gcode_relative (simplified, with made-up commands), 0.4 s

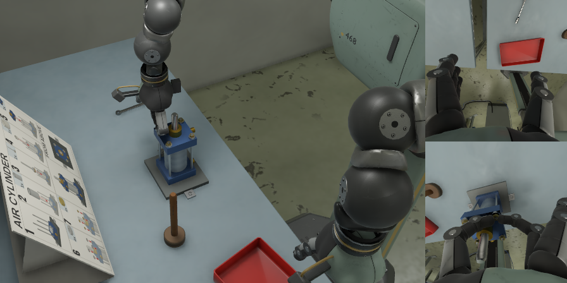R 549 -194 155, 0 1 -100, -16 -99 -1, 4, tips 0 -12 129, 23 101 131, 0 10 130, -23 99 132. L 536 401 340, 0 0 -100, 0 -100 0, 126, tips 0 76 145, 23 -74 147, 0 -74 147, -23 -74 147. Base. Camera 866 606 996, -35 -60 -72, -88 47 4

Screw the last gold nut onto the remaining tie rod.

T1 G91 G1 X-0.3 Y-1.0 Z-0.2 A-0.4 B0.1 C-40.1 S0.6
T1 M100 (thumb) 0.0 1.6 -0.8
T1 M100 (index) 0.0 -7.0 6.5
T1 M100 (middle) 0.0 -1.6 -0.4
T1 M100 (ring) 0.0 -6.3 5.6
T2 G91 G1 X-0.1 Y-0.3 Z0.2
